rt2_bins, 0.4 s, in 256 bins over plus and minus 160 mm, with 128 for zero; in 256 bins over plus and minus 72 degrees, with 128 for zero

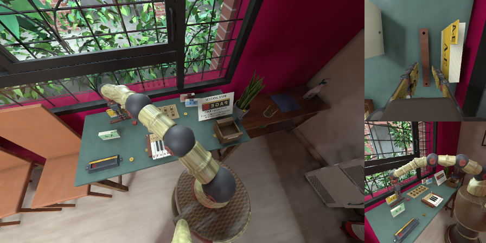R 799 281 47, 0 0 -100, 99 -16 0, 40. Base. Camera 43 162 905, 47 -27 -84, -48 -88 1

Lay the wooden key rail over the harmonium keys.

0 129 132 117 129 128 129 178 128 128 128
